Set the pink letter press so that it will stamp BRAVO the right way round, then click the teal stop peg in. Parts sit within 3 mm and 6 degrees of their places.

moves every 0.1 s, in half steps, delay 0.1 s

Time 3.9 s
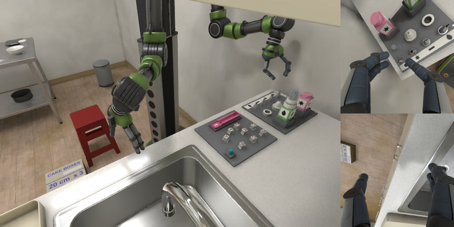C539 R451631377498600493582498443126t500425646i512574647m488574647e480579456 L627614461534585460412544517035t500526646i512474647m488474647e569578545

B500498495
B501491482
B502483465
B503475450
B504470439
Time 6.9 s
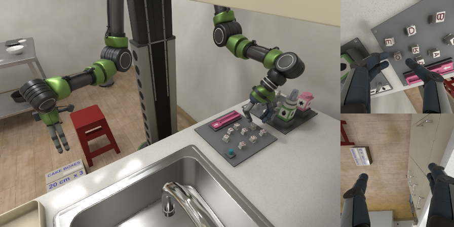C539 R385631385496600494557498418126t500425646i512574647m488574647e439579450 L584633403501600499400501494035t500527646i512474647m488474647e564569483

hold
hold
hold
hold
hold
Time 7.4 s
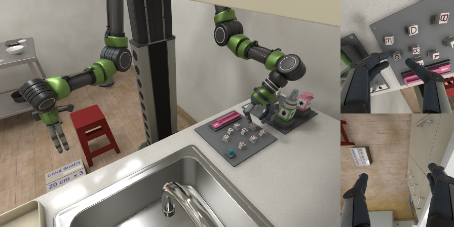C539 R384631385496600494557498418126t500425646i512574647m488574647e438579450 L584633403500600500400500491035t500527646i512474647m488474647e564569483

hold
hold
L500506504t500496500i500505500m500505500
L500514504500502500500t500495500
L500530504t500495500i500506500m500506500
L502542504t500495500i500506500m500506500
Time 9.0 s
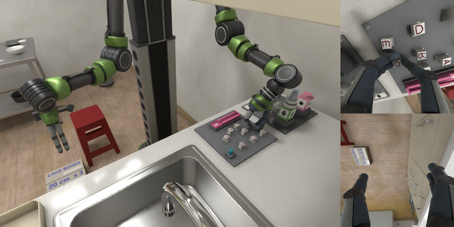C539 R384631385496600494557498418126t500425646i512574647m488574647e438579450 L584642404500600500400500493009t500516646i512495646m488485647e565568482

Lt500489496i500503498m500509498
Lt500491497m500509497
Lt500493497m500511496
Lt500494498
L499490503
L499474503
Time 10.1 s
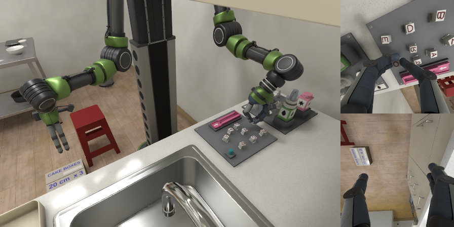C539 R384631385496600494557498418126t500425646i512574647m488574647e438579450 L578631404501600500400501492005t500513645i512497644m488485648e561570485

L364492516504494495500
L353496517504494494500
L352498518504494495500
L370504517504496495500
L401514513
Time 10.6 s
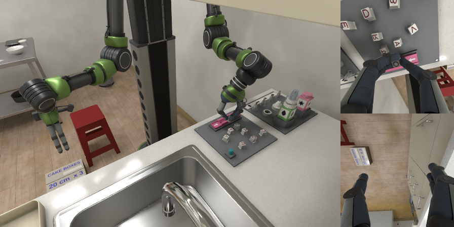C539 R384631385496600494557498418126t500425646i512574647m488574647e439579450 L550631406505600504401505489005t500513645i512497644m488485648e550575492

L437524510502498499500
L468530507
L488528504
hold
hold
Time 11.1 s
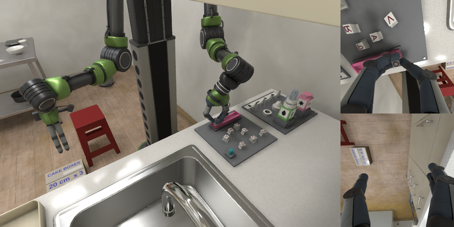C539 R384631385496600494557498418126t500425646i512574647m488574647e439579450 L542636407505600505401506488005t500513645i512497644m488485648e547576493

hold
hold
Lt500494498m500512495
hold
hold
L499500503
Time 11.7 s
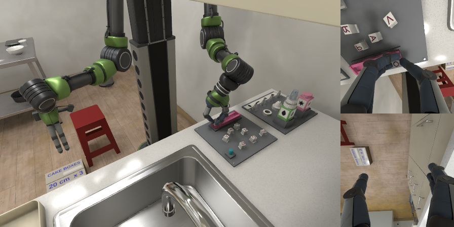C539 R384631385496600494557498418126t500425646i512574647m488574647e439579450 L542636407505600505401506488005t500513645i512497644m488485647e547576493

L499500503499502498500
L497506504
L499510503
L500512504
L501510502
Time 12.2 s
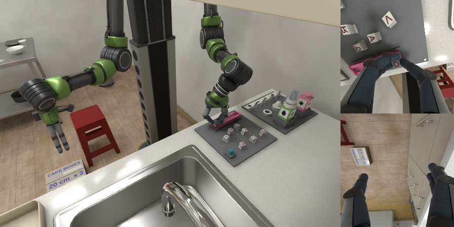C539 R384631385496600494557498418126t500425646i512574647m488574647e439579450 L542637407506600504401507489005t500513645i512497644m488485647e547576493

L501506502
hold
hold
hold
L500500504500496500500t500497499m500506498
L502500504500492500500t500501500m500501500
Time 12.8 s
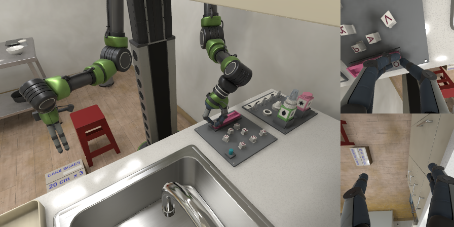C539 R384631385496600494557498418126t500425646i512574647m488574647e439579450 L542638407506600504401507488005t500513645i512497644m488485647e547576493

L502498504t500502500i500498500m500499500
Lt500503500i500497500m500497500
Lt500503500i500495501m500496500
L499496503t500508500i500486501m500492499
L499494503500502496500t500506500i500486501m500495499
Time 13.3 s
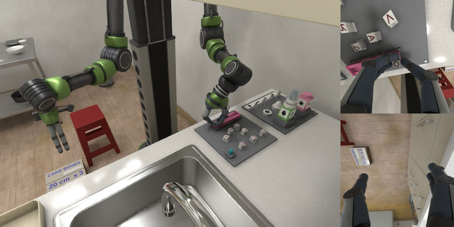C539 R384631385496600494557498418126t500425646i512574647m488574647e439579450 L542638407506600505401507485015t500518645i512492645m488481647e547576494

L499494503501502488500t500504500i500488501m500498499
L498492501503506462500i500493501
L500490500505506439500m500501500
L500490500503506440500i500498501
L505490502500504457500
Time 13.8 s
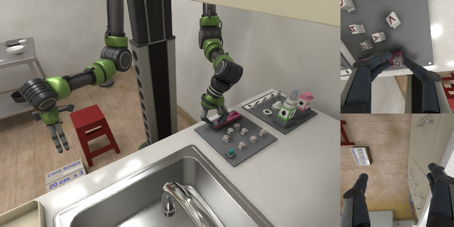C539 R384631385496600494557498418126t500425646i512574647m488574647e439579450 L543637407531595506406531489026t500522645i512480646m488479646e543575492

L522494511500502478500
L539496523
L553498533
L560498539
L564500541
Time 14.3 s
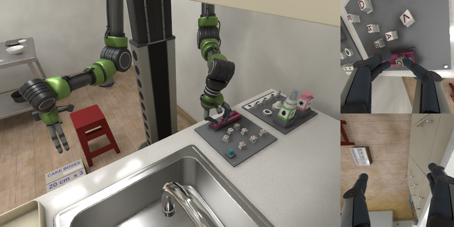C539 R384631385496600494557498418126t500425646i512574647m488574647e439579450 L550636411540591506409540490026t500522645i512479647m488479646e544577496

L564498541
L567500542
L566498540
L567500542
L562498538
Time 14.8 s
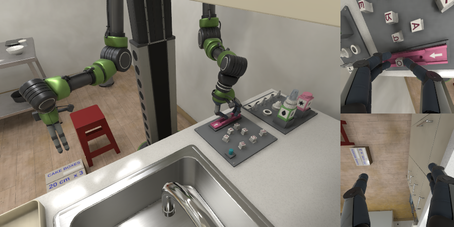C539 R384631385496600494557498418126t500425646i512574647m488574647e439579450 L563636419540592506409540490026t500522645i512479647m488479646e546579503

L550500533
L534498523
L519500515
hold
hold
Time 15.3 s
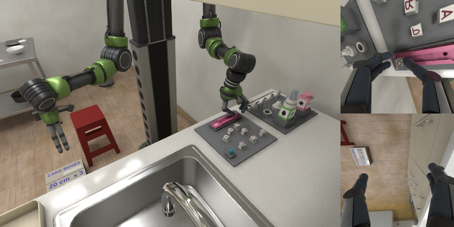C539 R384631385496600494557498418126t500425646i512574647m488574647e438579450 L570636423540591506409540490026t500522645i512479647m488479646e547580507

hold
L497494499t500504500i500495500m500496500
L493486499
L492470497500504500500t500504500
L493460495499512503500m500498500
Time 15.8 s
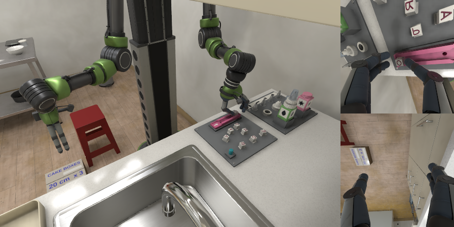C539 R384631385496600494557498418126t500425646i512574647m488574647e438579450 L569634423540591506409541490033t500526645i512475647m488476646e547580506

L489466483498536505500
L485480467495564507500
L482494448491590509500
L480500431488608508500
L480500418488616506500
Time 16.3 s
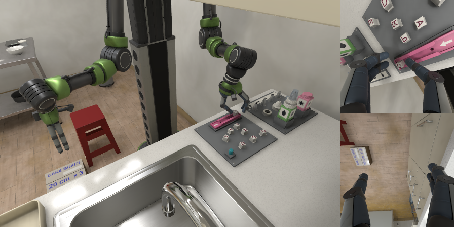C539 R384631385496600494557498418126t500425646i512574647m488574647e438579450 L566631414534593486412537528035t500527645i512474647m488475646e548579502

L479502412489622501500
L479502414494626496500
L476504422501630493500
L472506440509632486500
L468508456514636484500
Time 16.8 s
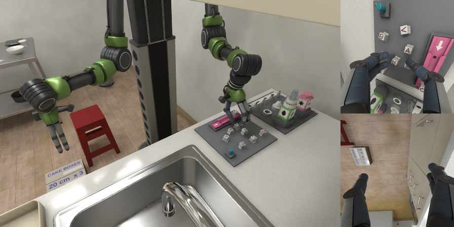C539 R384631385496600494557498418126t500425646i512574647m488574647e439579450 L562632397512592462465539585035t500527645i512474647m488475646e549574489

L466508473522636482500
L465506484531634482500
L465502493542630481500
L464500496547624483500
L467498492544618480500
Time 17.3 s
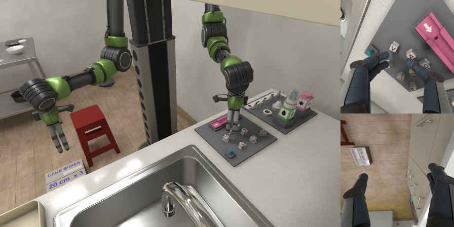C539 R384631385496600494557498418126t500425646i512574647m488574647e439579450 L554633393496598481552519584035t500527645i512474647m488475646e545566475

L469498489536610482500
L477498490522588486500
L483498493513562491500
L492498497506536495500
hold
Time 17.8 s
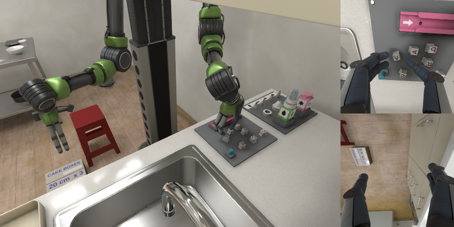C539 R384631385496600494557498418126t500425646i512574647m488574647e439579450 L550633391499600500590501544035t500527645i512474647m488475646e540562469

hold
hold
hold
L498504501t500496500i500505500m500504500
L498514501t500495500m500505500
L500528500497502499500t500495500i500505500
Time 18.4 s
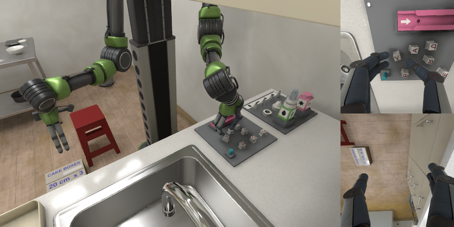C539 R384631385496600494557498418126t500425646i512574647m488574647e439579450 L549634391500600500591500541032t500525645i512476647m488476646e539561468

L501540502t500495500i500505500m500505500
L501540502t500495500i500505500m500505500
L501532502t500495500i500505500
L501518502t500495500i500505500m500505500
Lt500495500i500505500m500505500
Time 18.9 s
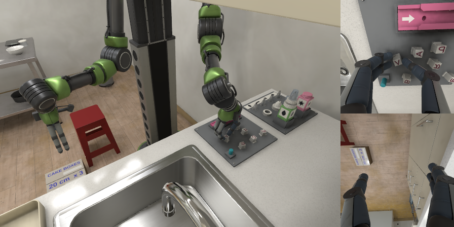C539 R384631385496600494557498418126t500425646i512574647m488574647e439579450 L549641390500600500592500540017t500517645i512483647m488483646e539560466

Lt500495500i500506500m500505500
Lt500501500i500506500m500499500
Lt500501500i500506500m500499500
Li500506500
Lt500499500i500503500m500501500
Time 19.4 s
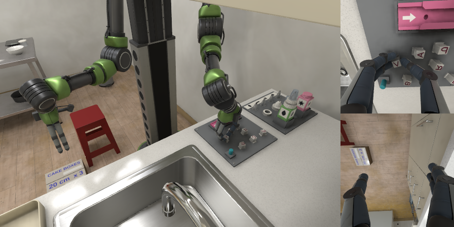C539 R384631385496600494557498418126t500425646i512574647m488574647e439579450 L549642390500600499592500540011t500516646i512491647m488484647e539560466

Lt500495499i500502499m500504499
Lt500492497i500504498m500507498
Lt500490496i500505497m500508497
Lt500492497m500509497
Lm500510497
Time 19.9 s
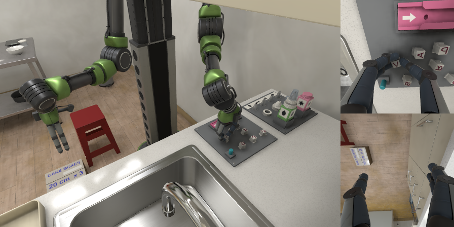C539 R384631385496600494557498418126t500425646i512574647m488574647e439579450 L549642390500600499592500540005t500512645i512497645m488484647e539560466

L500490504
L500478504
L501458502498498501500
L501438497496494500500
L498438492492478502500
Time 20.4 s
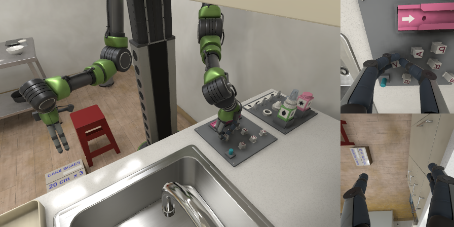C539 R384631385496600494557498418126t500425646i512574647m488574647e439579450 L549638390500600499591500541004t500512645i512498644m488484647e539561468

L496456488487452505500
L493482481480424508500
L492498471472402515500
L492506466467386519500
L493506468466376522500
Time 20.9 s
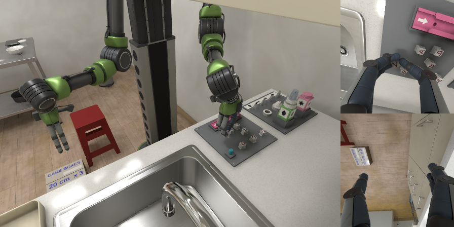C539 R384631385496600494557498418126t500425646i512574647m488574647e439579450 L548632386499599485566512574004t500512645i512498644m488484647e541560466

L492504480473366525500
L491500496481360528500
L490498516490356530500
L491494539502356530500t500495498m500511496
L488492560513360529500
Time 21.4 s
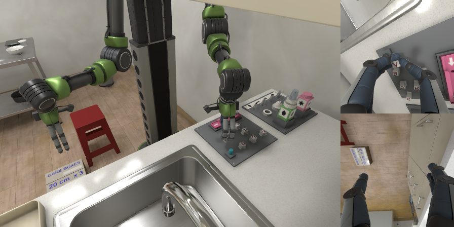C539 R384631385496600494557498418126t500425646i512574647m488574647e439579450 L546633382505595470478530593004t500512645i512498644m488484647e546563470

L487490581523368527500
L487490592530376523500
L488490594531382518500
L488492587527386513500
L489494575522390509500
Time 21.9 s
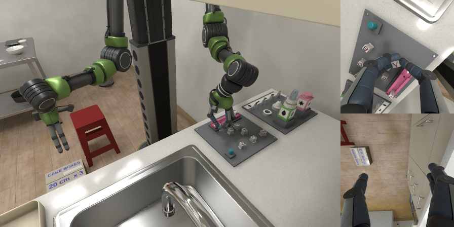C539 R384631385496600494557498418126t500425646i512574647m488574647e439579450 L544631398508599491410511542004t500512645i512498644m488484647e548571483

L491502556514406506500
L494514537508430503500
L497526520504456503500
L498530510
L500526504
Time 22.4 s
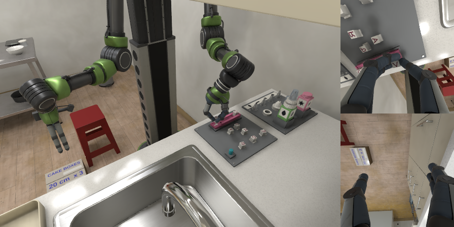C539 R384631385496600494557498418126t500425646i512574647m488574647e439579450 L542633407506600503401506491004t500512645i512498644m488484647e547576493

hold
L502506504499500498500
hold
hold
hold
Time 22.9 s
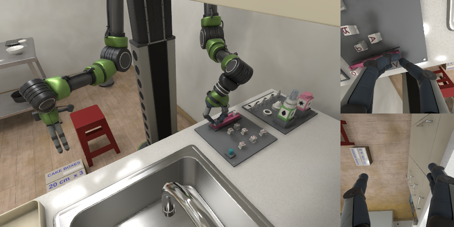C539 R384631385496600494557498418126t500425646i512574647m488574647e439579450 L542636407506600504401506489004t500512645i512498644m488484647e547576493

hold
L499500503
L499504503501500502500
L499510503t500495499m500512496
L499510503
L501510502
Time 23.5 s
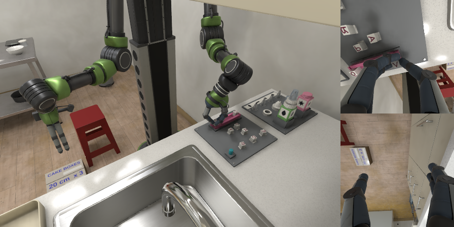C539 R384631385496600494557498418126t500425646i512574647m488574647e439579450 L542637407506600504401506489004t500513645i512498644m488485647e547576493

hold
hold
hold
hold
L500500504500496500500t500497499m500505498
L500500504500492500500t500501500m500501500
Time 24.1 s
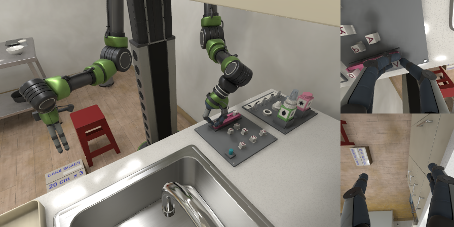C539 R384631385496600494557498418126t500425646i512574647m488574647e439579450 L542638407505600504401506489005t500513646i512498644m488485647e547576493

Lt500502500i500498500m500498500
L501498502t500503500i500497500m500497500
L501496502t500504500i500495501m500496500
L501496502501500497500t500507500i500486502m500493500
L499494503501502493500i500485502m500496500
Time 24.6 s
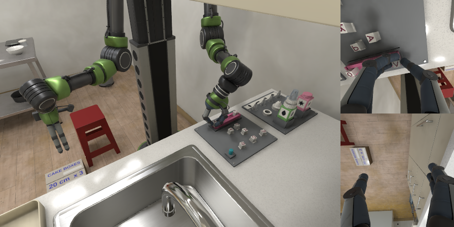C539 R384631385496600494557498418126t500425646i512574647m488574647e439579450 L542638407505600504401506485012t500517646i512495644m488481647e547576493

L499492503503504483500m500499500
L499490503503506458500i500493501
L500488500504508437500i500496501
L503490501502506443500
L509490504500504462500m500500499
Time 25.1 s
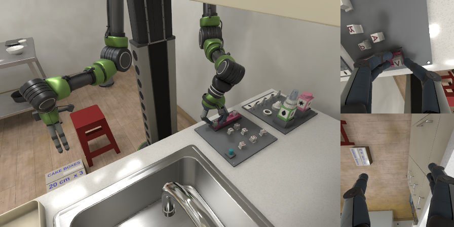C539 R384631385496600494557498418126t500425646i512574647m488574647e439579450 L542637407528596506405529489025t500522646i512480647m488479647e543575492

L526494516i500499500
L544498529501500493500
L559498537
L566500540
L567498542
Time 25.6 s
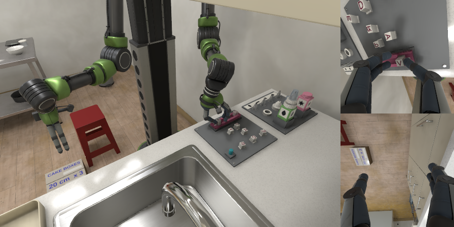C539 R384631385496600494557498418126t500425646i512574647m488574647e439579450 L549636411540592506409540490026t500522646i512479647m488479646e544577497

L567498542
L566498540
L563500540
L552500532
L537500524
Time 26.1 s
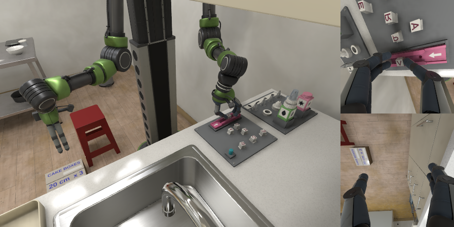C539 R384631385496600494557498418126t500425646i512574647m488574647e439579450 L562636418540592506409540490026t500522646i512479647m488479646e547579503

L522500516
hold
hold
hold
hold
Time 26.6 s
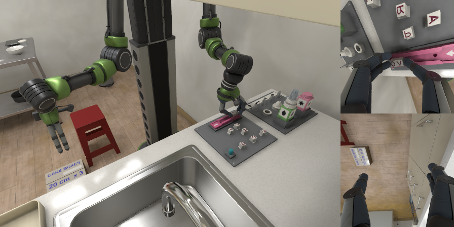C539 R384631385496600494557498418126t500425646i512574647m488574647e438579450 L566636421540592507409540490026t500522646i512479647m488479646e547579504

L496492500t500504500i500495500m500496500
L492486497
L492470493498504501500i500496500m500496500
L492462488496512505500
L488470468493538517500
L482488442492566529500
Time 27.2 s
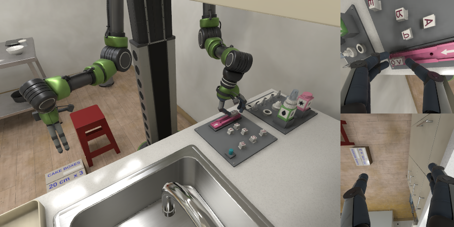C539 R384631385496600494557498418126t500425646i512574647m488574647e439579450 L564632419539592504408539493034t500526646i512475647m488475646e547579503

L477504420494590541500
L476512409494598546500
L479510423499584541500
L483506446500562531500
L490500471500536518500
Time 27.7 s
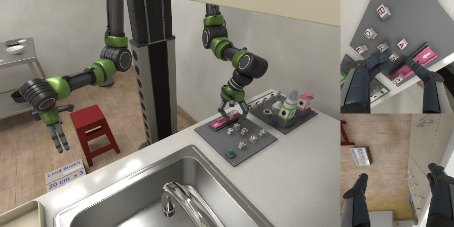C539 R384631385496600494557498418126t500425646i512574647m488574647e439579450 L560633403510599487412515545035t500526646i512475647m488475646e552572486

hold
hold
hold
hold
L501500502
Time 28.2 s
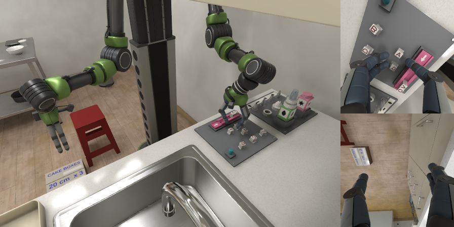C539 R384631385496600494557497418126t500425646i512574647m488574647e439579450 L559633401503599486417511555035t500526646i512475647m488475646e553571483

hold
hold
hold
hold
L502506504502504499500t500494500i500505500m500504500
L501514502504510500500
